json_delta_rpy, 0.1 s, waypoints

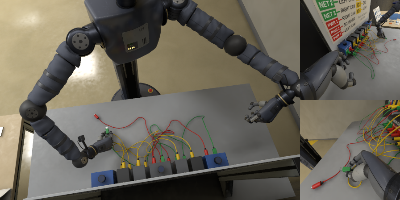R 314 -315 44, -67 29 -69, 40 92 0, 3, tips 15 34 125, 16 60 126, 7 44 66, -9 40 58, -21 40 53. L 620 291 297, -41 -25 -88, -52 86 0, 16, tips 17 -25 106, 17 -69 107, 7 -44 74, -10 -40 66, -22 -40 59. Base. Camera 666 -243 1108, -35 21 -91, 49 87 1

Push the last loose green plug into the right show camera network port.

{"right": {"position": {"x": 0.1, "y": 0.0, "z": 15.9}, "rotation": {"roll": -0.1, "pitch": -0.1, "yaw": 0.7}, "grip": 0.00, "thumb": {"thumb_x": 0.3, "thumb_y": 9.3, "thumb_z": -2.2}, "index": {"index_x": 1.1, "index_y": -8.5, "index_z": -2.2}, "middle": {"middle_x": 0.0, "middle_y": 1.0, "middle_z": -2.0}, "ring": {"ring_x": -0.1, "ring_y": 0.9, "ring_z": -1.2}, "little": {"little_x": 0.0, "little_y": 1.0, "little_z": -1.0}}, "left": {"position": {"x": -0.7, "y": 0.4, "z": -0.8}, "thumb": {"thumb_x": 0.0, "thumb_y": 0.4, "thumb_z": -0.2}, "index": {"index_x": 0.0, "index_y": 0.1, "index_z": -0.1}, "middle": {"middle_x": 0.0, "middle_y": 0.0, "middle_z": 0.1}, "ring": {"ring_x": 0.0, "ring_y": 0.0, "ring_z": -0.2}, "little": {"little_x": 0.4, "little_y": 0.0, "little_z": -0.6}}}
